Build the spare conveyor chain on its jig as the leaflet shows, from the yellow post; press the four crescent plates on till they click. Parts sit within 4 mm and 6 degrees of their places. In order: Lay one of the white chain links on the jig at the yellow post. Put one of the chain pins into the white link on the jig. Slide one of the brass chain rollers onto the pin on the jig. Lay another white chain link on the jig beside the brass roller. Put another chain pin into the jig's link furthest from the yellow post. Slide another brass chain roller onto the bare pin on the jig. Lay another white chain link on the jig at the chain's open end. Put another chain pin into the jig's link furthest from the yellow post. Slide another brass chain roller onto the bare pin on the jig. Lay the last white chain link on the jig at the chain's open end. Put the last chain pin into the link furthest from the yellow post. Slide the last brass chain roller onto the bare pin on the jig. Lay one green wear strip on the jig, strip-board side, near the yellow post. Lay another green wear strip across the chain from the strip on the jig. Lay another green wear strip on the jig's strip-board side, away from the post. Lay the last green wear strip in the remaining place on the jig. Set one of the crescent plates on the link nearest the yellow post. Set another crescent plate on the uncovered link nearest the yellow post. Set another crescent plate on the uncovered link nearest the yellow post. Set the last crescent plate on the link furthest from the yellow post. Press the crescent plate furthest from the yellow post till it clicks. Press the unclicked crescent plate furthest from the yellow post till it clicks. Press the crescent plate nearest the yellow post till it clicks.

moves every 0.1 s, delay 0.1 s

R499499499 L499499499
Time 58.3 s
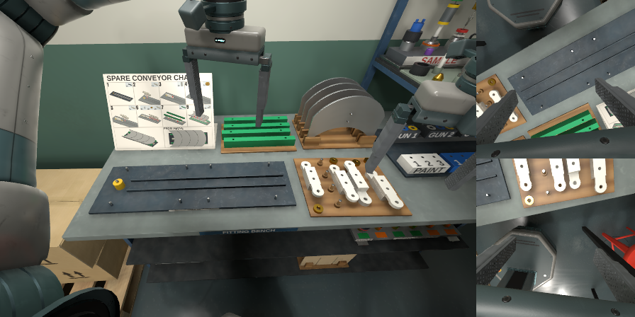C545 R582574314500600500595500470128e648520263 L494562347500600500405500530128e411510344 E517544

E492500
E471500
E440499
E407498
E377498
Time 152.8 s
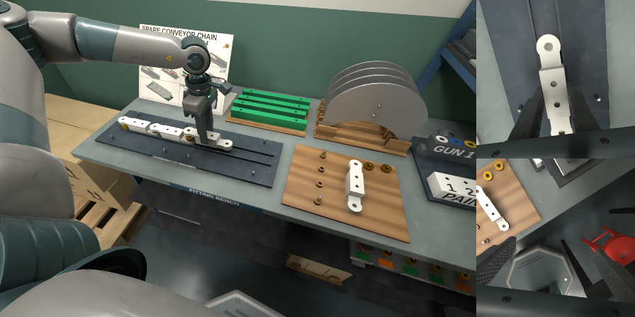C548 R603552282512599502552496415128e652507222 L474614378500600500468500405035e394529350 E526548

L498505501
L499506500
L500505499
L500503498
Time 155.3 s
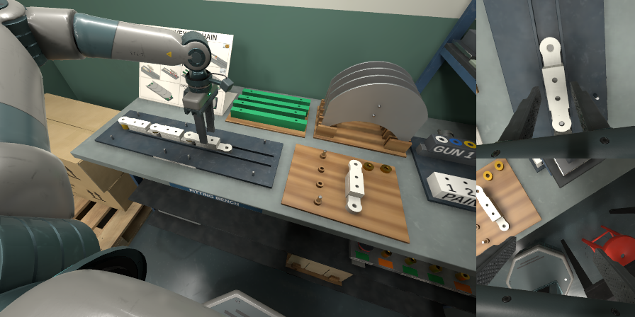C548 R603552282512599502552496415128e652507222 L475610378500600500469500405049e396527350 E526548

L564477491e559477519
L569481491
L571482490
L571485490500500500480
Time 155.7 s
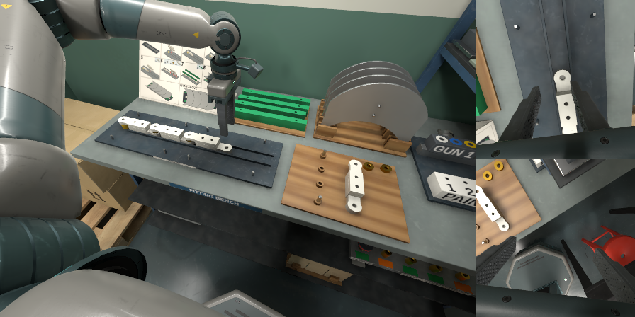C548 R603552282512599502552496415128e652507222 L494602375499600500469500405049e413519356 E526548

L572490490e570489511
L572495490e571493508
L572501490e571497505
L572506490501501499500
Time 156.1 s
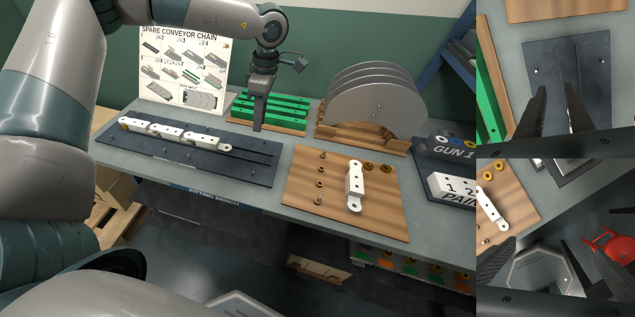C548 R603552282512599502552496415128e652507222 L518598373499600500469499405029e436515360 E526548

L571512491
L570516491
L569520491
L567521491
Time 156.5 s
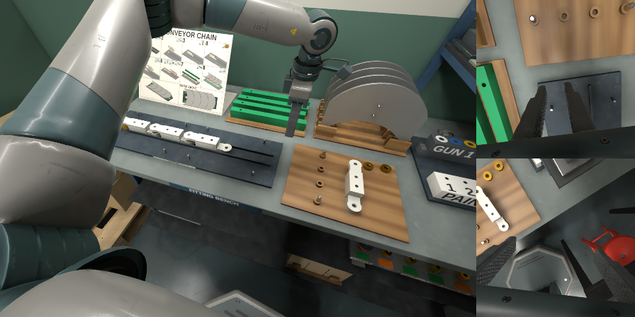C548 R603552282512599502552496415128e652507222 L542601370499600500468500405029e460517361 E526548

L563521492e565519488
L554518493
L540513495
L525508497
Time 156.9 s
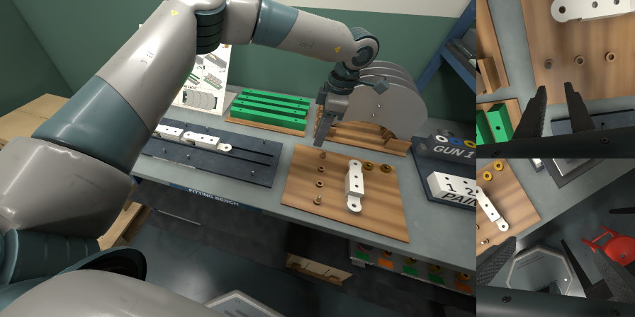C548 R603552282512599502552496415128e652507222 L564608367499600500468499405029e482523357 E526548

L512503499
hold
hold
hold
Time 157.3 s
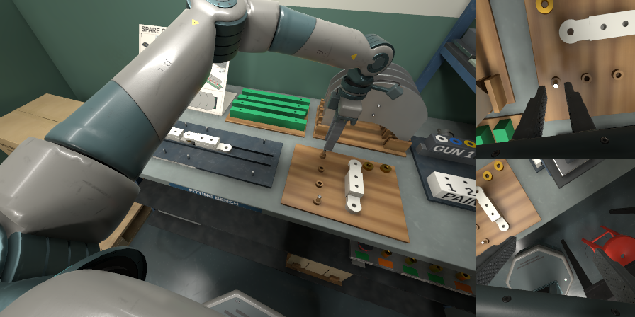C548 R603552282512599502552496415128e652507222 L571611366499600500468500405029e488525355 E526548

hold
hold
L498499500
L497499500
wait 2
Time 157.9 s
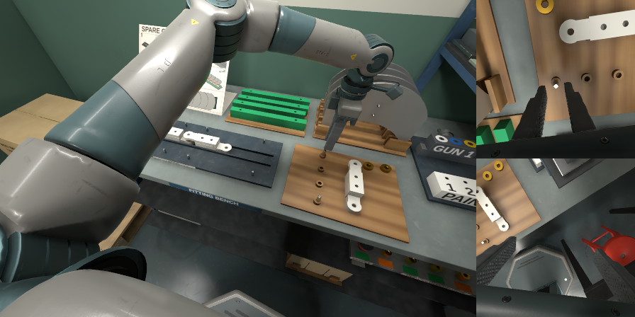C548 R603552282512599502552496415128e652507222 L571611366499600500468500405029e488525355 E526548

hold
L498504500
L498509500
L498517500500499499500
L498521500
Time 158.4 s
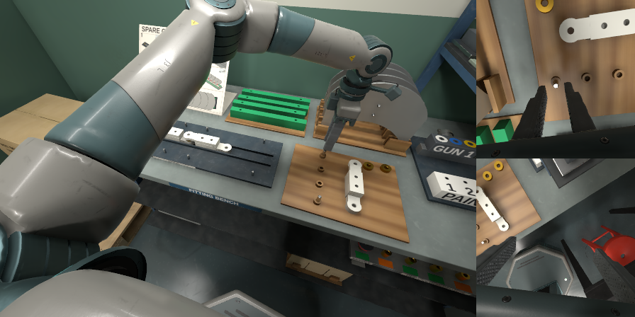C548 R603552282512599502552496415128e652507222 L570612366499600500468500405029e488526356 E526548

L498521500
L498517500
L499510499
hold
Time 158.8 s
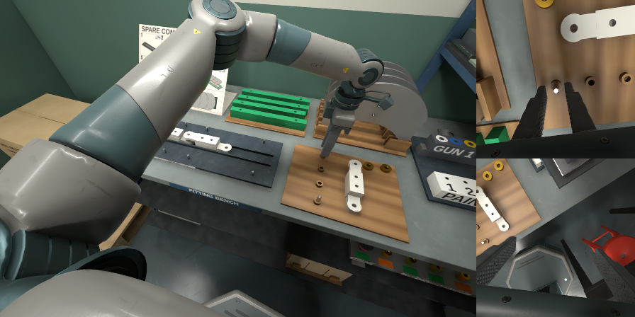C548 R603552282512599502552496415128e652507222 L570619367500600500469500405029e488530356 E526548

hold
hold
L499499500500500500470
hold
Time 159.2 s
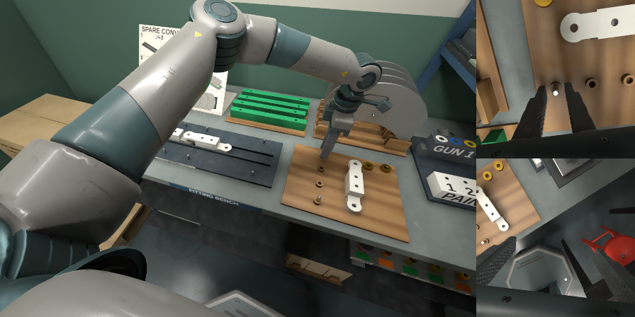C548 R603552282512599502552496415128e652507222 L570620366500600500469500405029e488531357 E526548

hold
hold
L498498499
L498493499
L499484499
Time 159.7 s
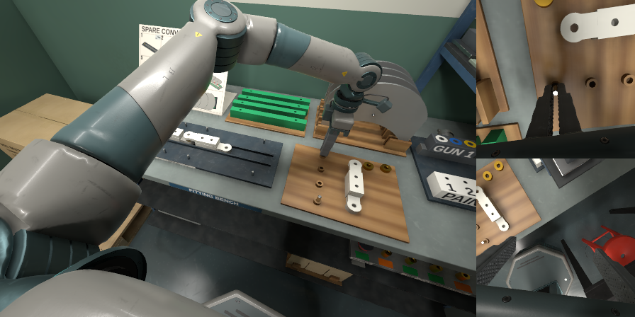C548 R603552282512599502552496415128e652507222 L570620366500600500469500405008e488531357 E526548

L499470499
L497460500
L486460501
L473468501
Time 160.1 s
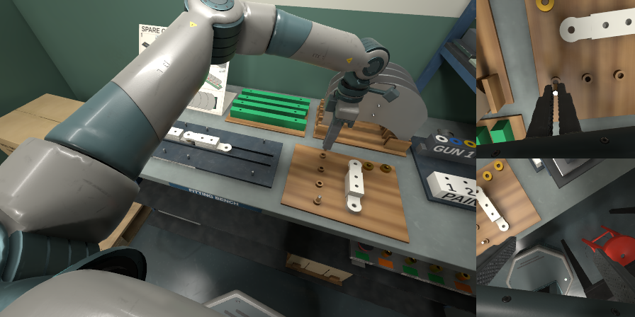C548 R603552282512599502552496415128e652507222 L570610366500600501469501405008e487526356 E526548

L455481502499500500500
L442491504e447487512
L433496505
L430498505
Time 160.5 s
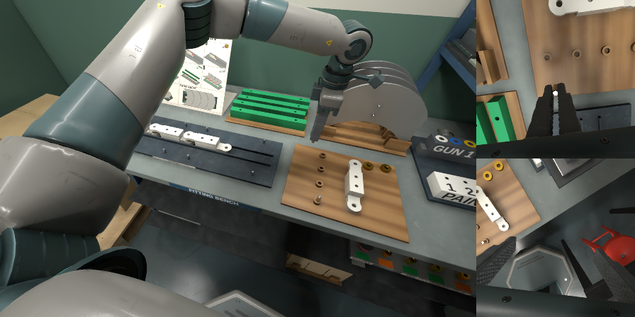C548 R603552282512599502552496415128e652507222 L555604368501600500469500405008e474520359 E526548

L430498504
L429499504
L430499504
L430499505e435500498
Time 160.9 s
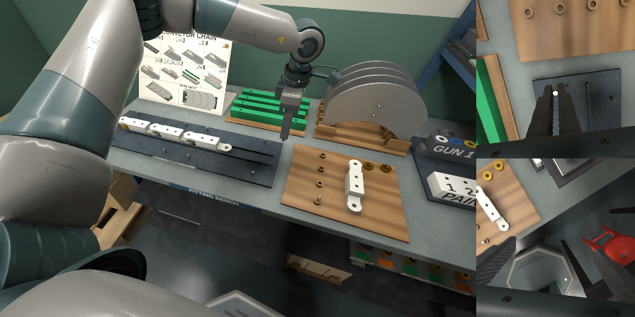C548 R603552282512599502552496415128e652507222 L532604369501600500469500405008e452518361 E526548

L430499505e436500494
L430499504e436502491
L430499504e435504488
L433501504
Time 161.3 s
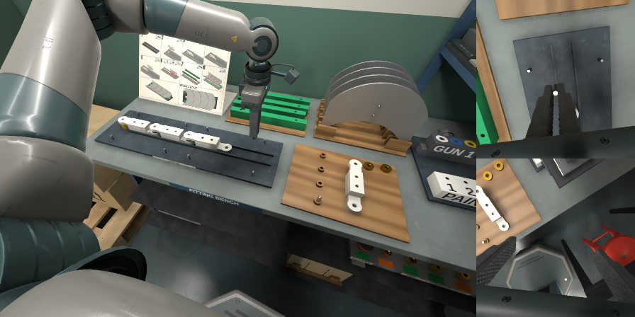C548 R603552282512599502552496415128e652507222 L509604371501600500469500405008e429517360 E526548

L443509504
L457518502
L475522501
L488521500
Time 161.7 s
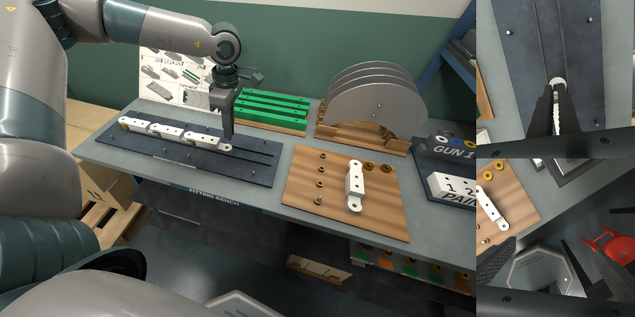C548 R603552282512599502552496415128e652507222 L491608373501600500469500405008e410521356 E526548

L496513500
hold
hold
hold
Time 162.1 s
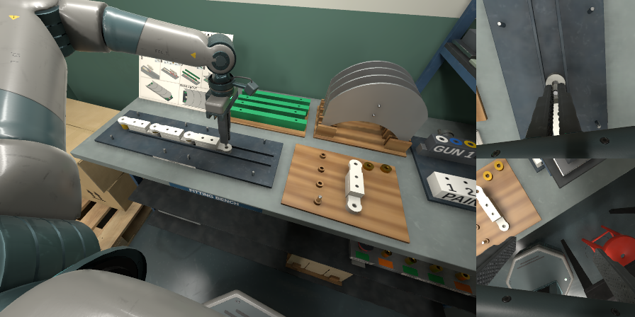C548 R603552282512599502552496415128e652507222 L489612373500600500469500405008e408524356 E526548

L500499499
hold
L501499499
L501499499
L501499499
hold
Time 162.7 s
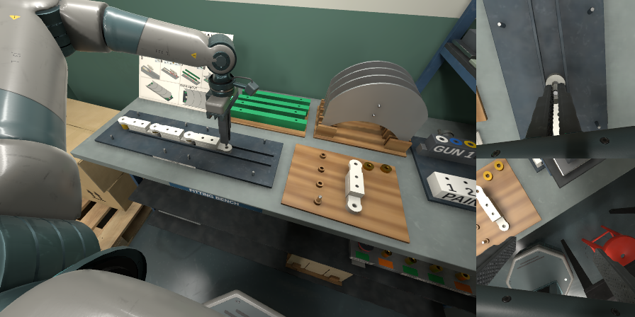C548 R603552282512599502552496415128e652507222 L489612373500600500469500405008e408524356 E526548

hold
L500499499
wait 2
L500501499
L500503499501500500500
L500505499
L499506499
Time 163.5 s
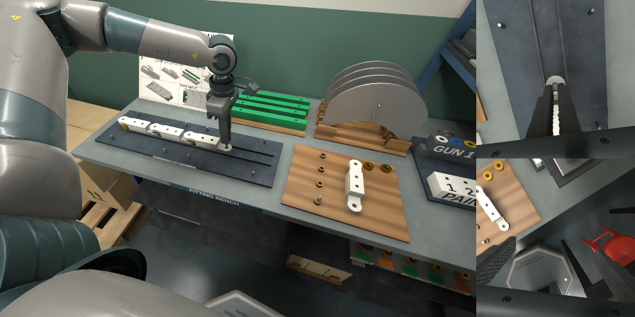C548 R603552282512599502552496415128e652507222 L490613372500600500469500405008e409525356 E526548

L499506499
L499506499
L500506499
L500506499
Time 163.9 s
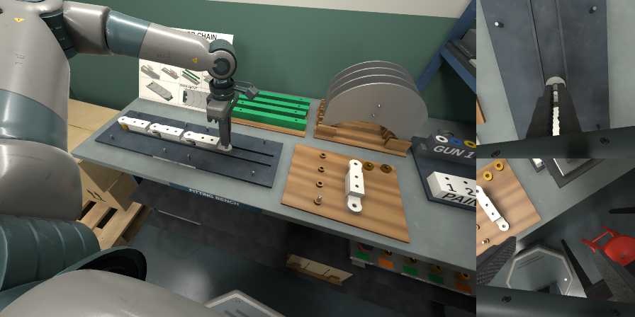C548 R603552282512599502552496415128e652507222 L490615372500600500469500405008e409526356 E526548

L500506499
L500506499
hold
hold
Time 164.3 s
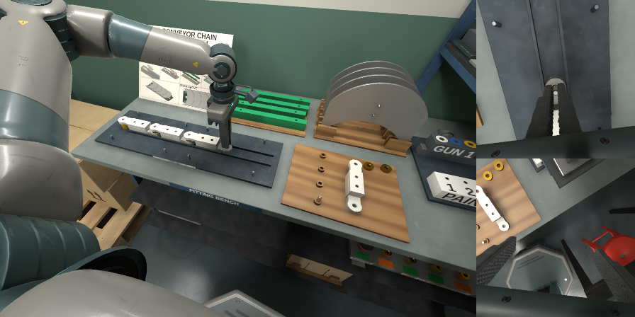C548 R603552282512599502552496415128e652507222 L490617372500600500469500405008e409527357 E526548

hold
L499500499500500500516
hold
hold
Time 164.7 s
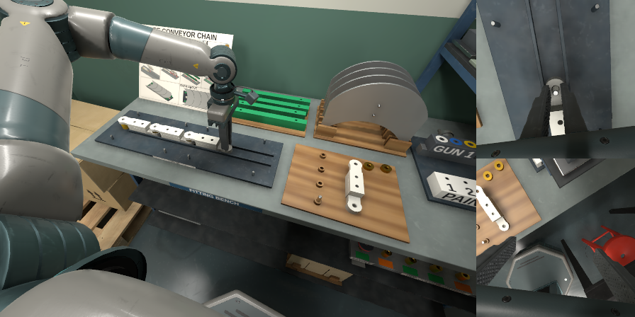C548 R603552282512599502552496415128e652507222 L490618372500600500469500405024e409527357 E526548

hold
L500498499
L500493499
L500485499e501491498
L503475499e502485497
